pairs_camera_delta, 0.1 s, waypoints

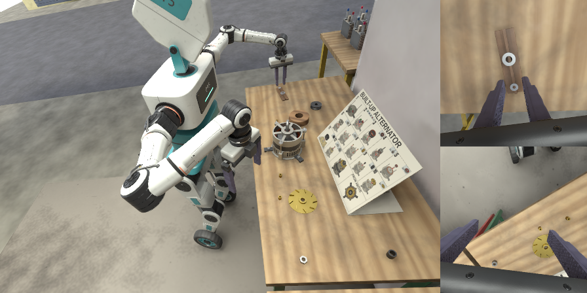R 84 93 792, 16 69 71, 65 -62 45, 128. L 372 -392 1458, 16 69 71, -98 19 5, 32. Base. Camera 887, -16 -69 -71

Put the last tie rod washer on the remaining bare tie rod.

R: position x=+0 y=+0 z=+0 rotation rx=-0.3 ry=-0.2 rz=-0.2 | L: position x=+1 y=-4 z=+24 rotation rx=+0.0 ry=-0.4 rz=-0.3 | base forward=+0 left=+0 turn_left=+0.0
